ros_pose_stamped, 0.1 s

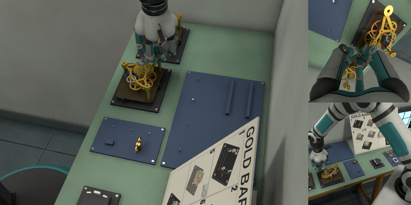R 591 34 78, 0 0 -100, -51 86 0, 11, tips 0 -14 145, 12 -4 145, 7 10 145, -8 12 145, -15 -4 146. Base. Camera 421 -609 711, 14 61 -78, 95 -30 -6
pose: {position: {x: 0.5908, y: 0.0336, z: 0.0780}, orientation: {x: 0.267, y: -0.964, z: -0.001, w: 0.000}}
gripper: {position: 0.0111}
thumb: {thumb_x: 0.0000, thumb_y: -0.0143, thumb_z: 0.1455}
index: {index_x: 0.0120, index_y: -0.0040, index_z: 0.1452}
middle: {middle_x: 0.0074, middle_y: 0.0099, middle_z: 0.1455}
ring: {ring_x: -0.0079, ring_y: 0.0116, ring_z: 0.1447}
little: {little_x: -0.0146, little_y: -0.0044, little_z: 0.1458}
base: {forward: 0.0000, left: 0.0000, turn_left: 0.000}

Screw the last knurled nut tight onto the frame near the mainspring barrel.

pose: {position: {x: 0.5911, y: 0.0333, z: 0.0784}, orientation: {x: 0.040, y: -0.999, z: -0.001, w: 0.000}}
gripper: {position: 0.0000}
thumb: {thumb_x: 0.0000, thumb_y: -0.0106, thumb_z: 0.1434}
index: {index_x: 0.0064, index_y: -0.0016, index_z: 0.1422}
middle: {middle_x: 0.0033, middle_y: 0.0049, middle_z: 0.1415}
ring: {ring_x: -0.0060, ring_y: 0.0078, ring_z: 0.1428}
little: {little_x: -0.0068, little_y: -0.0038, little_z: 0.1419}
base: {forward: 0.0001, left: 0.0001, turn_left: 0.000}
